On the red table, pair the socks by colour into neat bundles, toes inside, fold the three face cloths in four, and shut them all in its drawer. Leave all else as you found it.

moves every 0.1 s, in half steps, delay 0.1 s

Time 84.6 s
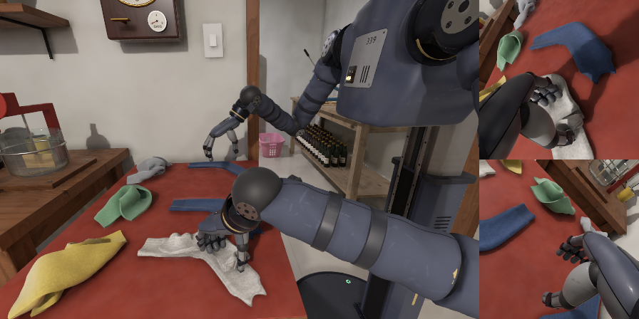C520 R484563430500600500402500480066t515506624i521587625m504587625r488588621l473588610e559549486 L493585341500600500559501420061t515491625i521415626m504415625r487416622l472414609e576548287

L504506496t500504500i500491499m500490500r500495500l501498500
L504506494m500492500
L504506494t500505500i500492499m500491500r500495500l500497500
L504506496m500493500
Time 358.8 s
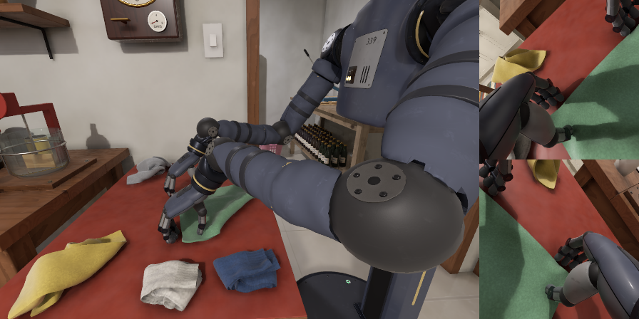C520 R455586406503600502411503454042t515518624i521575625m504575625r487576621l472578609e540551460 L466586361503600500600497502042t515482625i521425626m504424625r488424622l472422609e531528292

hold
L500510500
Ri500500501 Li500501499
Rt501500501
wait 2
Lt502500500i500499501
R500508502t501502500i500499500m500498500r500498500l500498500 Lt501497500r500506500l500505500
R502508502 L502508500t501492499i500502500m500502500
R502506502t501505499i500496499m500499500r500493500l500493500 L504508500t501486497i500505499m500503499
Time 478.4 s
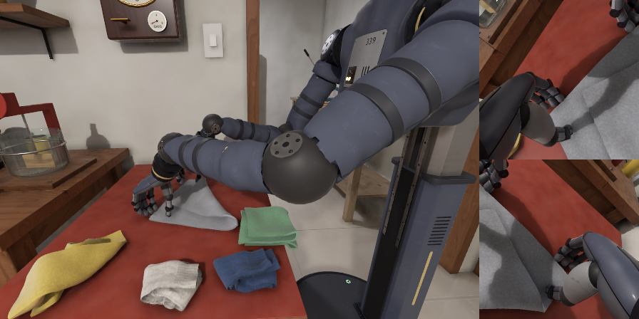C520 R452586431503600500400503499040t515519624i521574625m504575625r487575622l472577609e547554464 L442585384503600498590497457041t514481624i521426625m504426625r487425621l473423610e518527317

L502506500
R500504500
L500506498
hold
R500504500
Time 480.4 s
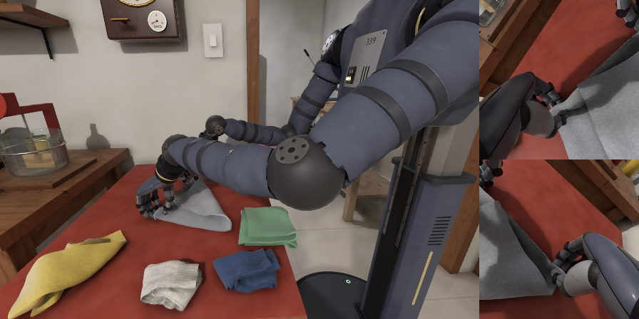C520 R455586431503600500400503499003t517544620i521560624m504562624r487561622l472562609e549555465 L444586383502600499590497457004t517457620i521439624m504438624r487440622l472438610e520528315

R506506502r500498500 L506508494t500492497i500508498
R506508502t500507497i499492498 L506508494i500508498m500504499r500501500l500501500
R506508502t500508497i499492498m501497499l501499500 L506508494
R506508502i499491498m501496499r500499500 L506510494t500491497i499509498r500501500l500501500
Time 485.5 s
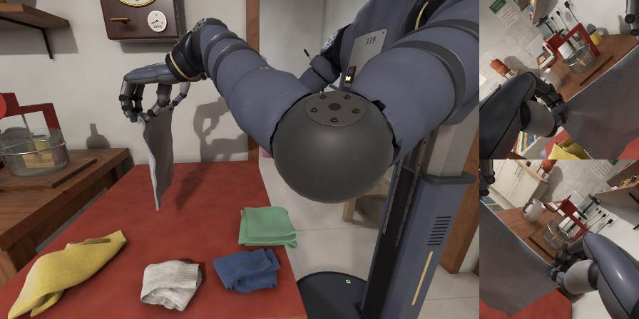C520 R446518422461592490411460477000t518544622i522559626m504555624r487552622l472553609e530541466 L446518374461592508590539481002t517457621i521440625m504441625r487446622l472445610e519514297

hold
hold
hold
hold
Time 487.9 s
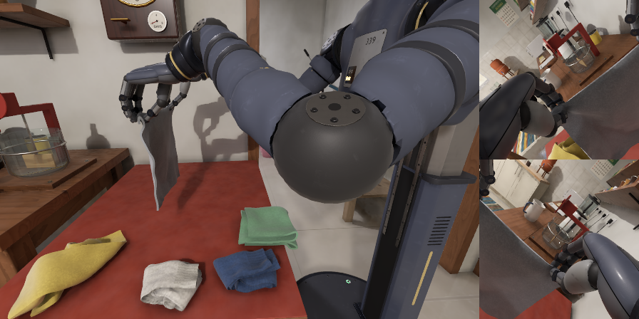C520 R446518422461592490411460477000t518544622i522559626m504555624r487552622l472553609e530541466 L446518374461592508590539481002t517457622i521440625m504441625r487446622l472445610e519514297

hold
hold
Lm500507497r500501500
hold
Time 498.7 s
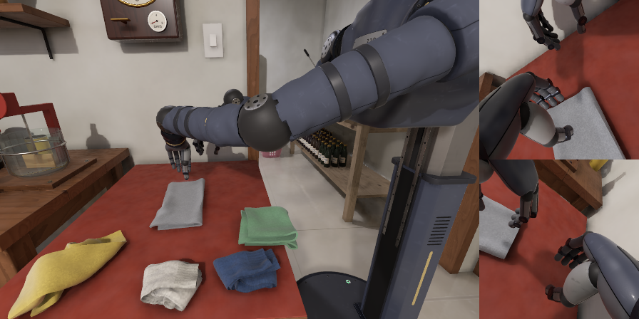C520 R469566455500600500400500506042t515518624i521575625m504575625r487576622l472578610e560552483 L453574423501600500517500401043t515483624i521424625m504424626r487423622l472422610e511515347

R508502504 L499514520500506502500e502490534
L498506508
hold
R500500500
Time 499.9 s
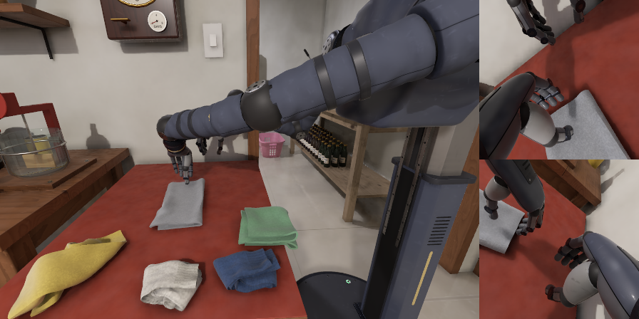C520 R470567456500600500400500506042t515518624i521575625m504575625r487576622l472578610e561552484 L452581427501600496511496401043t515483624i521424625m504424626r487423622l472422610e512511359

L500516500496500500500
L500508500
L500502500498500500500
hold
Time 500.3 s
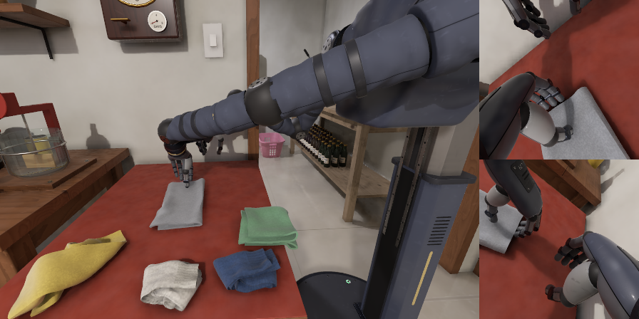C520 R470566456500600500400500506042t515518624i521575625m504575625r487576622l472578610e561552484 L452584427501600494511494401042t515482624i521425625m504424626r487424622l472422610e514511364

hold
hold
L500502500
hold
hold
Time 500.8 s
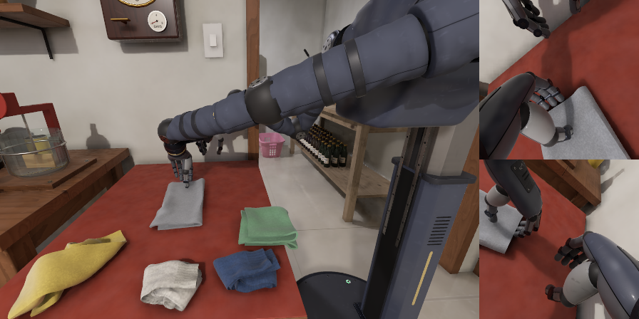C520 R470566456500600500400500506042t515518624i521575625m504575625r487576622l472578610e561552484 L452584427501600494511494401042t515482624i521425625m504424626r487424622l472422610e514510365

L502502500
hold
Le498492502
hold
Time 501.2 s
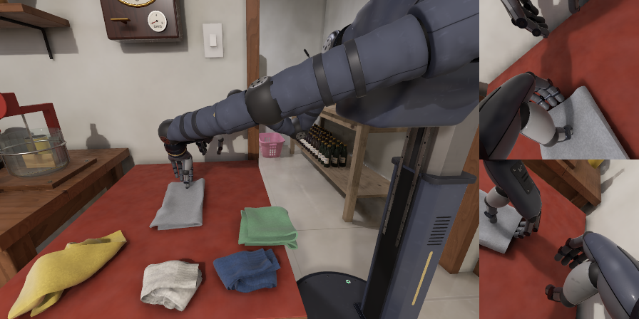C520 R470566456500600500400500506042t515518624i521575625m504575625r487576622l472578610e561552484 L452584427501600494511494401042t515482624i521425625m504424626r487424622l472422610e514510365

hold
hold
hold
hold
L500504500504500500500
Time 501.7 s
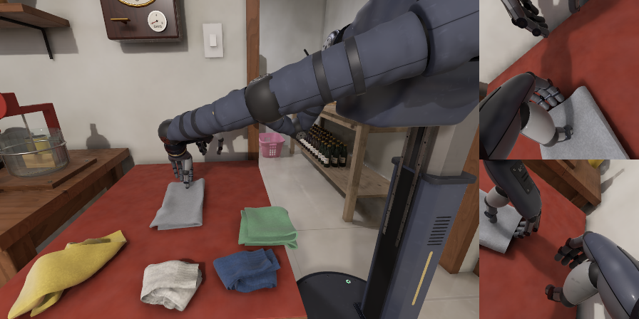C520 R470567456500600500400500506042t515518624i521575625m504575625r487576622l472578610e562552484 L452584427501600494511494401042t515482624i521425625m504424626r487424622l472422610e514510365

L500506498508500502500
L500508498
L500508496r500503500l500501499
L502508498t500495499i500503499m500502499r500506500l500506499
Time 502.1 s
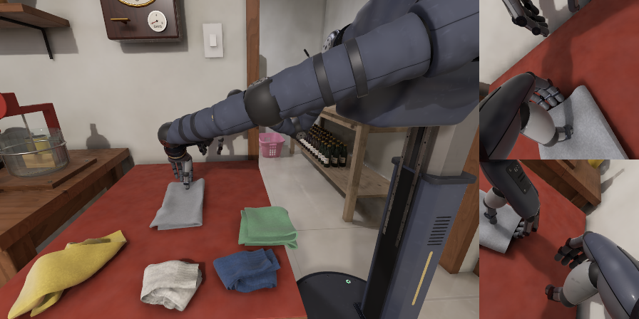C520 R470566456500600500400500506042t515518624i521575625m504575625r487576622l472578610e562552484 L452585427500600497511497401042t515481624i521425625m504424626r487425622l472422610e514511363

L502506496t501489498i500506499m500504499
L500506494t502482496i500510498m500505498
L500506494t502479495i500510498m500505499r500502500l500502500
Lt502483496i500508498m500505499r500503500l500503500
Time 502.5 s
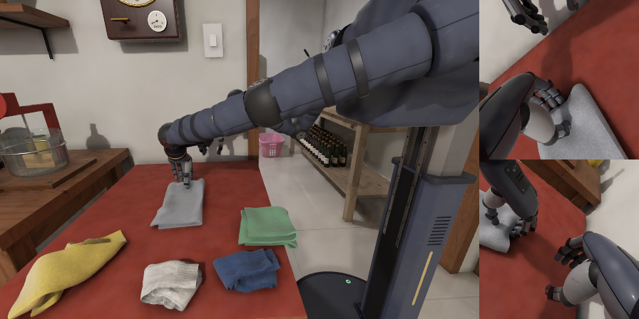C520 R470566456500600500400500506042t515518624i521575625m504575625r487576622l472578610e562552484 L452585426500600497511497401021t516467621i521434624m504429624r487430622l472428609e513511361

L502504496i500506499m500505500r500504500l500504500
L502504494t501494499i499505500m500505500r500504500l501505500
L502504494t500494499i499506500m500505500r500504500
L502504494t500493499i500507499r500504500l500504500
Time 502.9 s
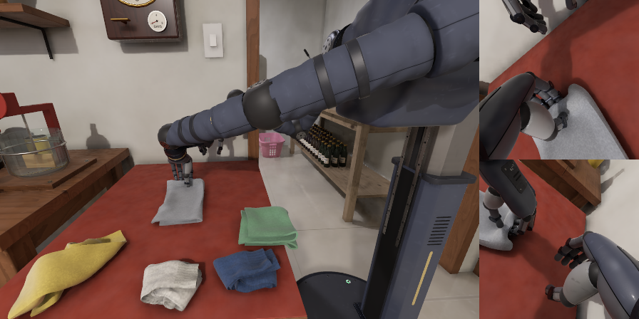C520 R471566456500600500400500506042t515518624i521575625m504575625r487576622l472578610e562552484 L452586425500600498511498401010t516460620i520436624m504433624r487435622l473433609e513512359

L500506492t501493498i500508498m501505499r500504500l500503500
L500508492t501492498i500509498m501506499r500504500l500504500
L502506492
L501506490t501491497
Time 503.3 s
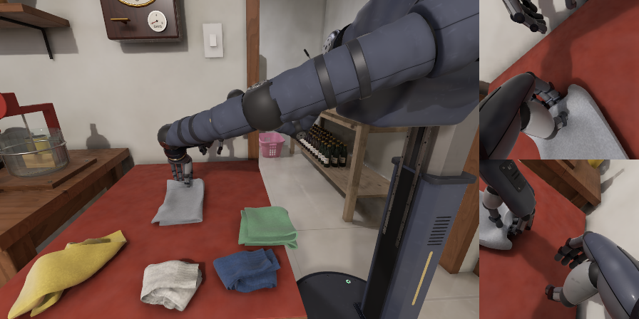C520 R471566456500600500400500506042t515518624i521575625m504575625r487576622l472578610e562552484 L452586425500600498511498401008t516460621i521438625m504435625r487439622l473437609e512512357

L499508490t501490496i500510497m500506498r500503500l500502500
L499508490m500506498
L499506490
L499508490t501490496m500506498
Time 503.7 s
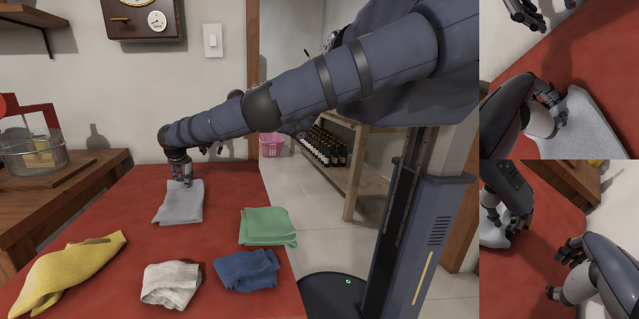C520 R471566456500600500400500506042t515518624i521575625m504575625r487576622l472578610e562552484 L453586424500600498511498401007t516459621i521438625m504436625r487441622l472439609e512513355

L499508490t501489496i499510497l500501500
L501506490
Lm500506498
Li500511497r500501500
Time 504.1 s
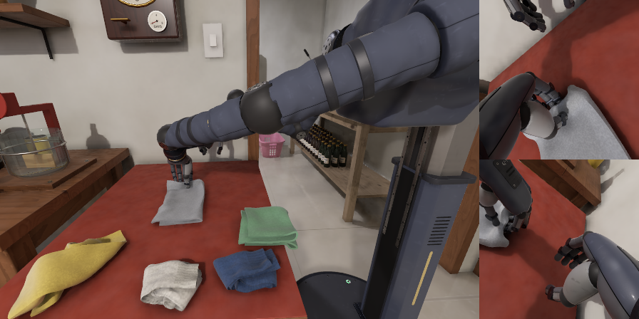C520 R471566456500600500400500506042t515518624i521575625m504575625r487576622l472578610e562552484 L453586423500600498511498401007t516459621i521438625m504437625r487441622l472440609e511513354

hold
Lm500506498r500502500
L500508494t501488496l500501500
Lm500507498
L500506494
Li499511496r500502499l500501500
Lt502487495i499512496
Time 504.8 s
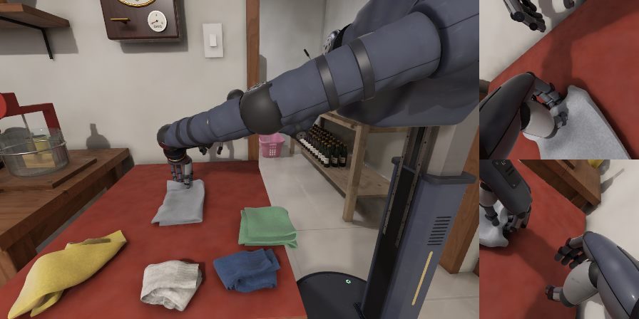C520 R471566456500600500400500506042t515518624i521575625m504575625r487576622l472578610e562552484 L453585423500600498511498401007t516459622i521439625m504437625r487442622l472441609e511513353

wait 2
L498502494
L500496494502500500500
L500484492506498500500m500507498
L500470492510498501500
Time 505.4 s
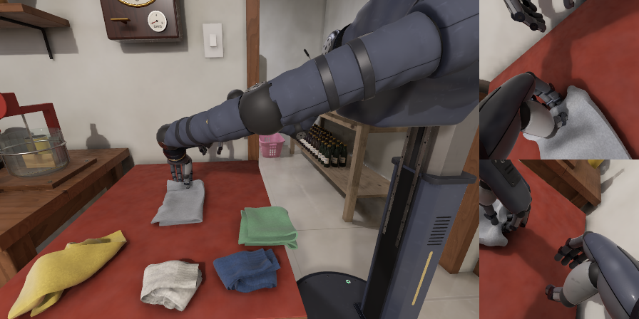C520 R470567456500600500400500506042t515518624i521575625m504575625r487576622l472578610e562552484 L453585422500600499511499401006t515460622i521440625m504438625r487443622l472442609e510513350

L499460488512500503500l500501500
L503456486514500501500
L505456480516500501500t502485494r500501500
L505456474518500501500
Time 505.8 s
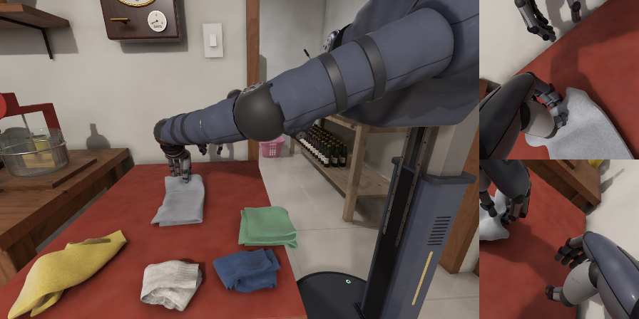C520 R470566456500600500400500506042t515518624i521575625m504575625r487576622l472578610e562552484 L453576420499600508512508401006t515460622i521440625m504439625r487444622l472443609e509513337

L504462468518500501500
L504466464518500501500r500501500
L506472460518500503500m500506497e512510435
L506478458520500503500e517514437
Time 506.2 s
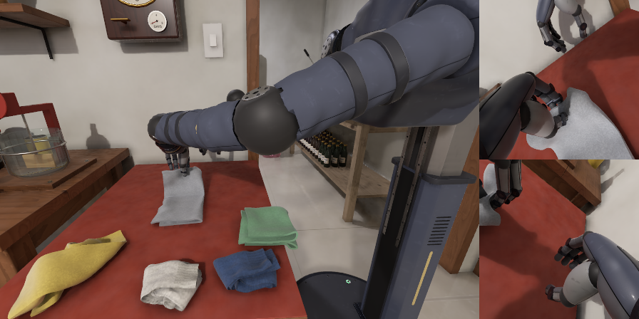C520 R470566456500600500400500506042t515518624i521575625m504575625r487576622l472578610e562552484 L454568413497598521512521403006t516460622i521440625m504439625r487444622l472443609e510515323

L505486454520500501500i500511497m500506498
L505492450520500501500
L507500450520500503500
L507510454520500503500i499511496m501506498r500502500l500501501
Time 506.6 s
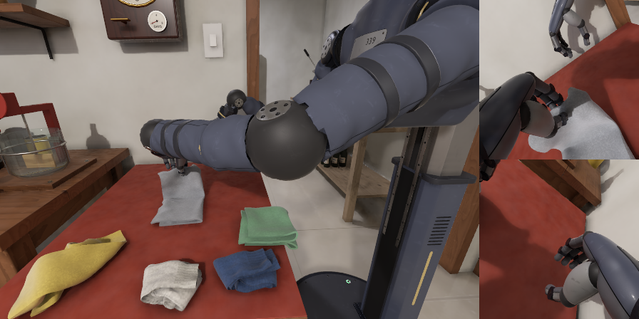C520 R470566456500600500400500506042t515518624i521575625m504575625r487576622l472578610e561552484 L455565404496594535511535407005t516460622i521441625m504440625r487444622l472443609e516520311

L508520456518500501500t501484494i499512496
L506526456518500501500
L506530458518500501500
L506532460518500503500m500506498l500501500
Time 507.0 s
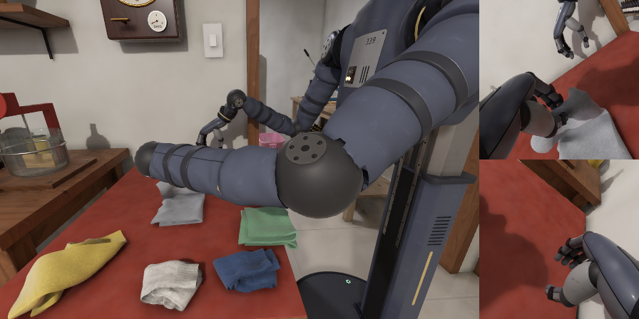C520 R470566456500600500400500506042t515518624i521575625m504575625r487576622l472578610e561552484 L456569395494588548511548413004t516460623i521441626m505441625r487446622l472444610e523528306

L504534464516500503500
L504536468514500501500e518522501
L505536474512500501500t501484494r501501499
L503532480510500501500
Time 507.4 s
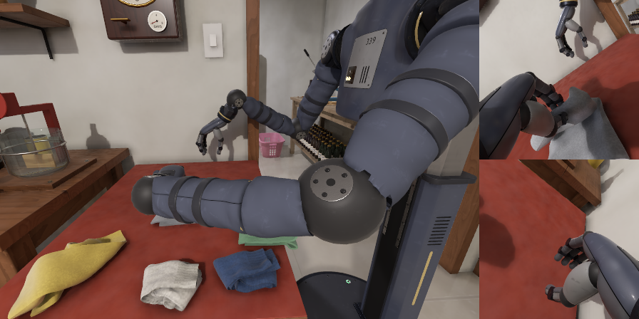C520 R470566456500600500400500506042t515518624i521575625m504575625r487576622l472578610e561552484 L457576388493582557510558419004t516460623i521441626m504441625r487446622l472445610e528534306

L501522488i500513495m500507497
L502514492502500500500r500501500l500501500
hold
hold
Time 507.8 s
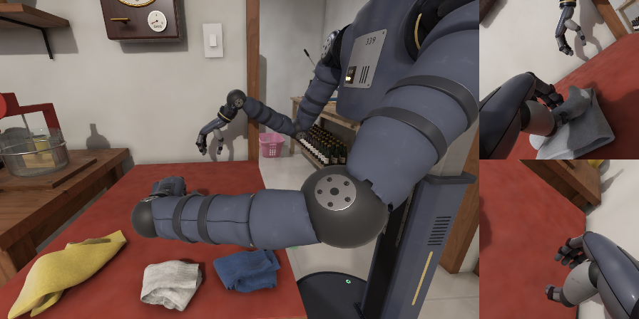C520 R470566456500600500400500506042t515518624i521575625m504575625r487576622l472578610e561552484 L457580385492579561510561421004t516459623i521441626m504441625r488446622l472445610e529536307

hold
hold
L500500496
L502498492
Lt500490496i499509497m500504498r500499500l500497500
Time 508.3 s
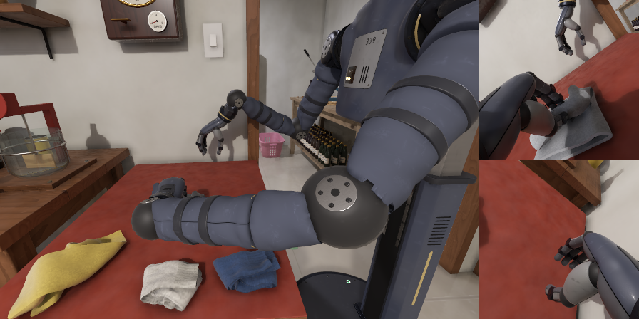C520 R470566456500600500400500506042t515518624i521575625m504575625r487576622l472578610e562552484 L457580385492579560510561421004t516459623i521441626m504441625r488446622l472446610e529536307

L500496502t499501500i499502499m500500499r500494500l500494500
L498494508t499512501i500494499m500493500r500489500l500491500
L498494508t499509501i500497499m500497500r500492500l500492500
L498494508t499515501i500489500m500489501r500491500l501491500
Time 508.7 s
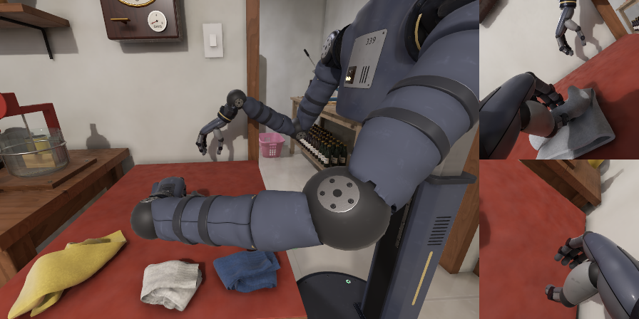C520 R470566456500600500400500506042t515518624i521575625m504575625r487576622l472578610e562552484 L457579385493579560510561421013t516466624i521438625m504437625r488439622l472438610e529535307

L498494508t499506500i500496500m500496500r500496500
L500494508t500510500i500491500m500491500r500490500l501490500
L500494506t500502500i500498500m500498500r500496500l500495500
L498494506t500508500i500491500m500491500r500490500l500490499
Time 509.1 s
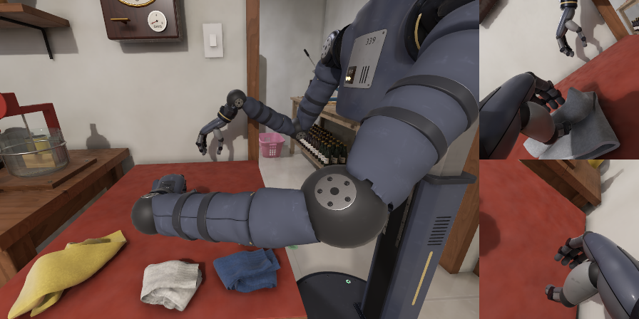C520 R470566456500600500400500506042t515518624i521575625m504575625r487576622l472578610e561552484 L457578387493579561510561421033t515477624i521430625m504429625r488430622l473428610e529535307

L498494506t500503500i500497500m500497500r500496500l500496499
L498494508t500509500i500491500m500491500r500491500l500491500
L500494508t500503500i500497500m500498500r500497500l500497500
L500494508t500510500i500491500m500491500r500491500l500493500
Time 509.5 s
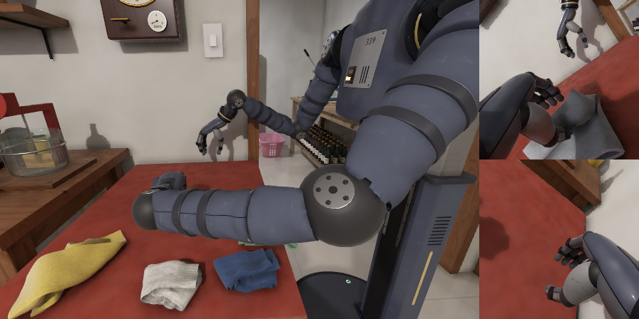C520 R470566456500600500400500506042t515518624i521575625m504575625r487576622l472578610e561552484 L457577388492579560510561421047t515484624i521422625m504422625r487422622l473419609e528535308

L500496506
Ll500496500
L500498502i500498500l500498500
Ll500498500
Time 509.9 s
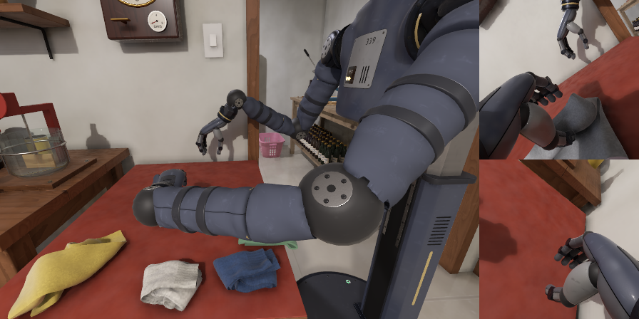C520 R470566456500600500400500506042t515518624i521575625m504575625r487576622l472578610e561552484 L457576389493579560510561421061t515491624i521415625m504415625r487415622l473414609e528535308

Ll500498500
hold
hold
hold
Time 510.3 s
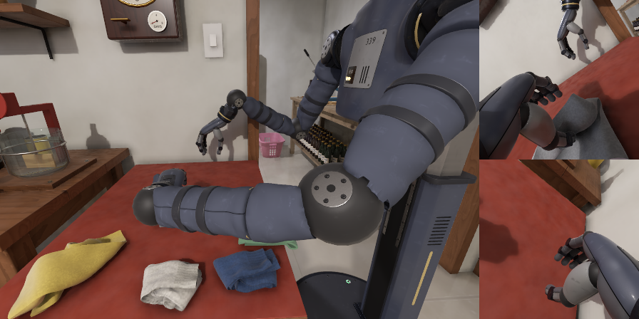C520 R470566456500600500400500506042t515518624i521575625m504575625r487576622l472578610e562552484 L457576389493579560510561421062t515492624i521415625m504415625r487414622l472412609e528535308

hold
L500500494
L501500488
L505500476500502500500
L506498466
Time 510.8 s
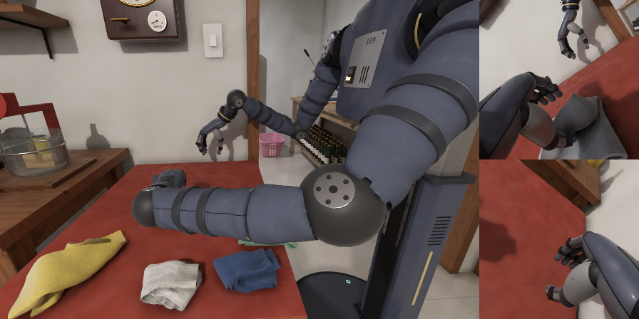C520 R470566456500600500400500506042t515518624i521575625m504575625r487576622l472578610e562552484 L457576387493579560509561421062t515492624i521415625m504415625r487414622l472412609e529535306

L506496458498500500500
L507496454e508488464
L507496452494500498500e508484462
L507492452492500498500
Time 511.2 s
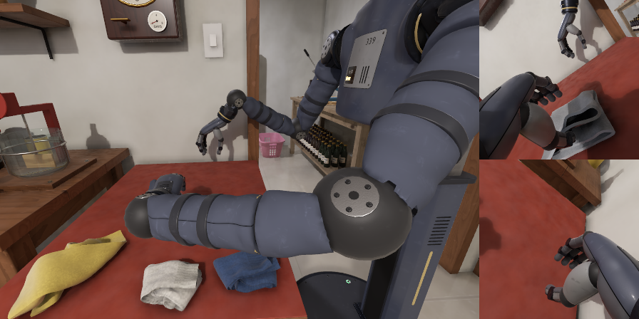C520 R470567456500600500400500506042t515518624i521575625m504575625r487576622l472578610e561552484 L458576377493581559509559420062t515492624i521415625m504415625r487414622l472412609e531533299

L507484454488496499500
L510476455484490497500
L512470457480484495500
L512468461480480495500
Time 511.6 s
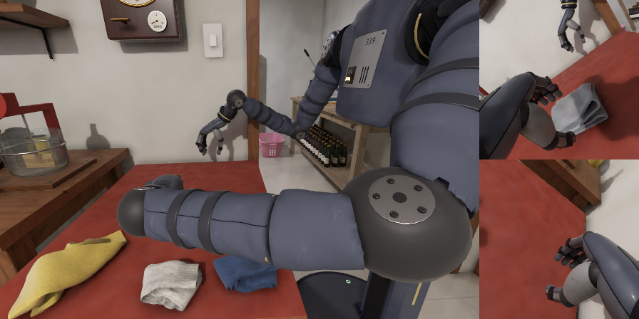C520 R470566456500600500400500506042t515518624i521575625m504575625r487576622l472578610e561552484 L460571367491587548516549414062t515492624i521415625m504415625r487414622l473412609e534528288

L510472465480478495500
L508478468480478493500t500498500i500501500r500501500l500501500
L506482470482478493500m500501500
L504482472482478493500t500497500i500503500m500503500r500503500l500503500e506450464
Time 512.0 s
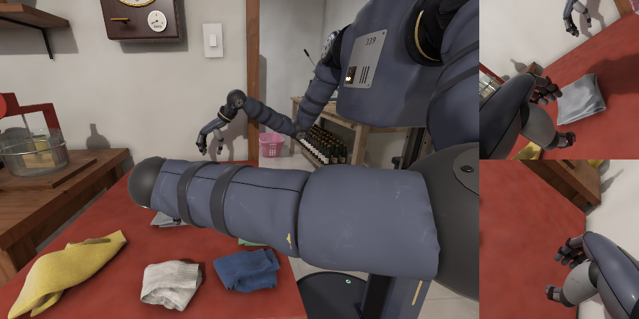C520 R470566456500600500400500506042t515518624i521575625m504575625r487576622l472578610e561552484 L462567359488594533532535412061t515491624i521416625m504415625r487415622l473413609e537519278

L506484472482478493500t500494500i500503500m500502500e500448470
L504486472483476491500t500497500i500503500m500503500r500503500l500503500
L505490476483474489500t500496500i500502500m500501500r500503500l500503500
L503490478483472489500t501490500i500506500m500504500r500505500l500505500
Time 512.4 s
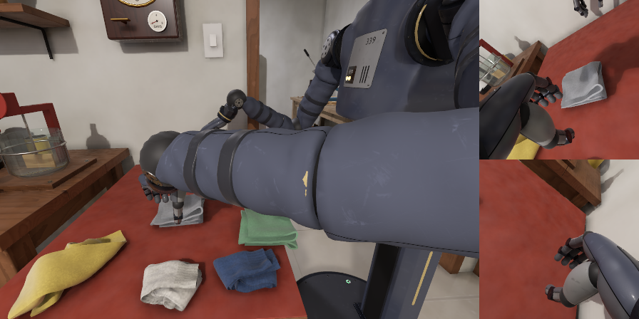C520 R470566456500600500400500506042t515518624i521575625m504575625r487576622l472578610e562552484 L463564353490598519549521416053t515487624i521419625m504418625r488418622l473417609e537509272

L501492480485474491500t500500501i500501500m500501500
L501494484488476493500t500495500i500504500m500503500r500503500
L501498490492482492500t500501500m500503500l500501500
L500498494496490494500t500495499m500501500
